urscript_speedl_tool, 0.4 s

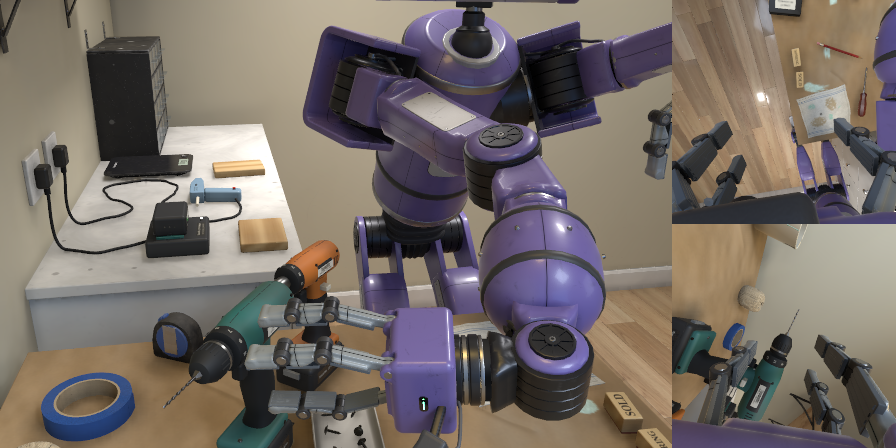R -52 355 524, -99 9 13, -12 -97 -21, 76. L 438 221 729, 0 100 0, -98 0 -17, 128. Camera 545, 0 36 93, 100 0 0

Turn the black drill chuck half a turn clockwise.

speedl(in_tool([0.009, -0.016, 0.085, -0.35, -0.08, -0.10]), a=5) # right
rq_move(103) # right
speedl(in_tool([0.000, 0.000, 0.000, 0.00, 0.00, 0.00]), a=5) # left
rq_move(0) # left
